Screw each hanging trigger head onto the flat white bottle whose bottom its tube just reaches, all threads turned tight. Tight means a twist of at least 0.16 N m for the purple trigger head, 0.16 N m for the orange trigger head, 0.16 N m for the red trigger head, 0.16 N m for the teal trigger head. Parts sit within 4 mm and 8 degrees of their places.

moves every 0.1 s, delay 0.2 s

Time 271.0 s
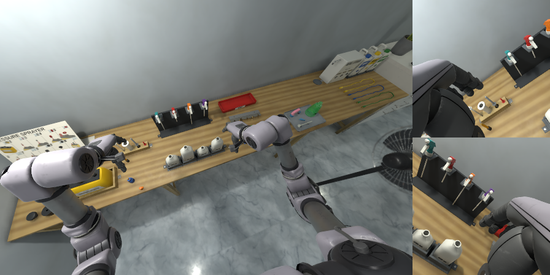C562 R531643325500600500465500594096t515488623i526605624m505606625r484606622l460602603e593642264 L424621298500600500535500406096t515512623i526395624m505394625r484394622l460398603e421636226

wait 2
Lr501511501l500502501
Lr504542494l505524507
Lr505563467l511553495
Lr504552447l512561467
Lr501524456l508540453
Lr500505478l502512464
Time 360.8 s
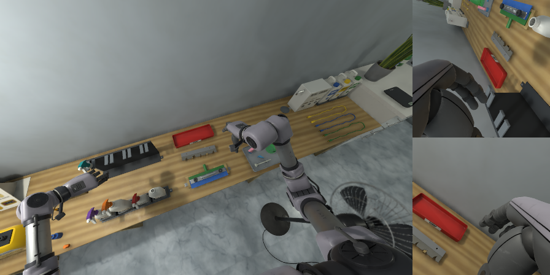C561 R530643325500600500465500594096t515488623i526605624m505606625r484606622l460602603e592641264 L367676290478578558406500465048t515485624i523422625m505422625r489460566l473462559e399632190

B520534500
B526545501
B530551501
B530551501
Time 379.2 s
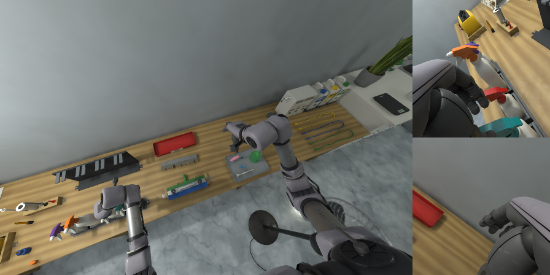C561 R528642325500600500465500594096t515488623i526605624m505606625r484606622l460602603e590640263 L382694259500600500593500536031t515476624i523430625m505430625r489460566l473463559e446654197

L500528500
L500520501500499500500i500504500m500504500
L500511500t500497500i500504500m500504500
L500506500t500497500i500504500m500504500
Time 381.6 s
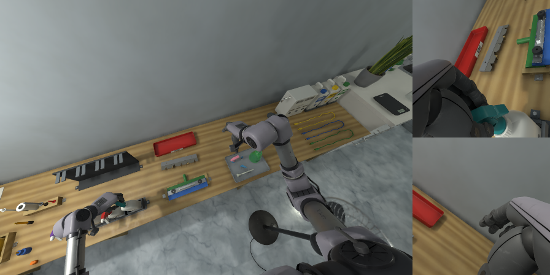C561 R528642325500600500465500594096t515488623i526605624m505606625r484606622l460602603e590641263 L381707262499600500435499424010t515467623i522441625m505442624r488459557l473461552e409640181

L503500501500532499500
L502500500499514499500
L501500499499504500500
hold
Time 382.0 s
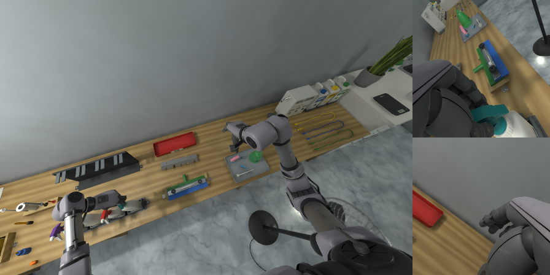C561 R528642325500600500465500594096t515488623i526605624m505606625r484606622l460602603e590641263 L382707262500600501408500462010t514467623i522441625m505442624r488458556l472461551e408639197

hold
L500499500t504470487i499517493m500514493r500499500l500499500
Lt502487496i499507498m500506498
L500498500t500501500i500499500m500500501r500501500l500501500
L500496499m500499500r500501500l500501500
L500491498i500499500
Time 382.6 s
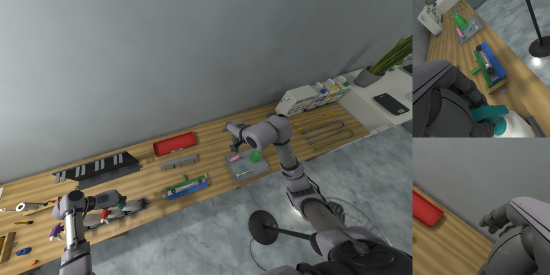C561 R528642325500600500465500594096t515488623i526605624m505606625r484606622l460602603e590640264 L382706262500600500407500462011t515467624i522440625m505441625r488457556l472460551e408639197

L500486497500499500500t500500499i500499500m500499499
L500479496500493500500t500501500i500498500m500498500
L501474496500485500500t500505500i501494500m500493500r500500502l500500502
L502480497500472500500t500508500i501492500m500491500r500501505l500501504
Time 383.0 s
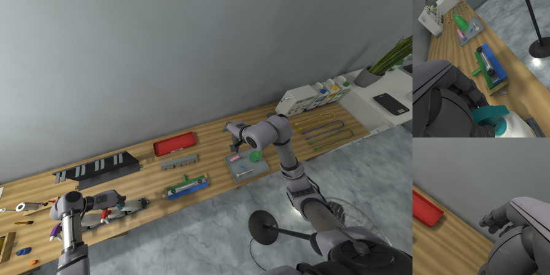C561 R528642325500600500465500594096t515488623i526605624m505606625r484606622l460602603e590640264 L382702261500600500408500461015t514469624i522438625m505440625r488458556l473461551e406639192

L502488499500461500500t500506500r500502506l500501505
L502496500500452499500r500502506l500501505
L500499502500446499500t501500501r500501505l500500504
L500501503501444500500r500500504l500500503
